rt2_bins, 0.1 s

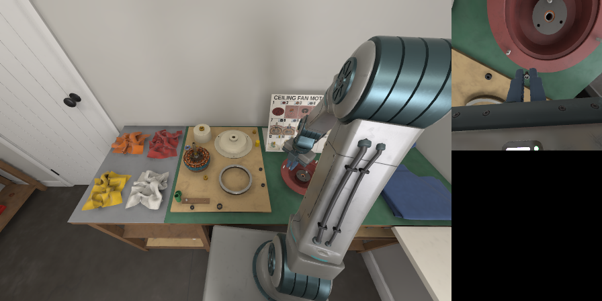R 434 -77 125, 0 1 -100, -73 -68 -1, 8. Base. Camera 0 158 717, 64 7 -77, 10 -99 0

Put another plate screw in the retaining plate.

0 133 115 124 128 128 128 239 128 128 128
